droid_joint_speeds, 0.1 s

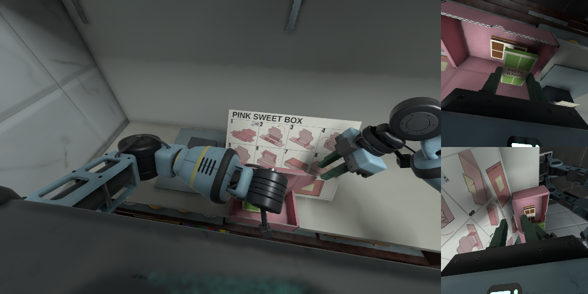R joints 63 56 -41 116 89 -97 -37, 406 -249 1038, 0 34 -94, -100 1 0, 30. L joints 79 4 -90 112 46 -103 103, 346 -56 938, 37 1 -93, 0 100 1, 52. Torso joints 497. Base. Head 9 49. Camera 119 11 1419, 65 10 -75, 15 -99 0

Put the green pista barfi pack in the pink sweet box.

[0.01, -0.02, -0.01, 0.00, -0.01, -0.01, 0.02, 0.72, -0.01, -0.04, 0.01, -0.05, -0.01, 0.03, -0.02, 0.56, 0.000, 0.000, 0.000, 0.00, 0.00, 0.00]
